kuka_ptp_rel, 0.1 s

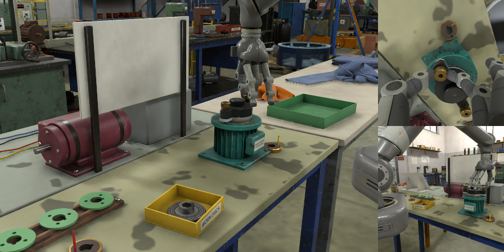R joints -25 36 -15 80 -13 78 165, 666 160 198, 0 0 -100, -100 -3 0, 21, tips 0 -24 175, 30 95 177, 0 20 177, -30 96 176. Torso joints 720. Camera -474 720 495, 91 -29 -31, -30 -95 1

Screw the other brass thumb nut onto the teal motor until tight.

PTP_REL {A1 -0.53, A2 0.36, A3 -0.87, A4 -0.42, A5 0.45, A6 0.41, A7 2.67}
GRIP(5.8)
